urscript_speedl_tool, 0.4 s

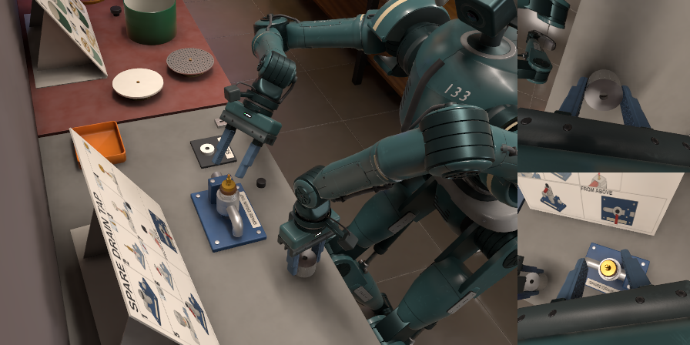R -12 778 847, -40 76 -50, -78 0 62, 50. L 144 903 709, 1 100 0, -82 1 -57, 48. Base. Camera 1715, 4 68 73, 100 -6 0

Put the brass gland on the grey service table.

speedl(in_tool([-0.052, 0.000, 0.061, 0.00, 0.00, 0.00]), a=5) # right
rq_move(139) # right
speedl(in_tool([0.000, 0.000, 0.000, 0.00, 0.00, 0.00]), a=5) # left
rq_move(168) # left
set_base([0.000, 0.000, 0.000])
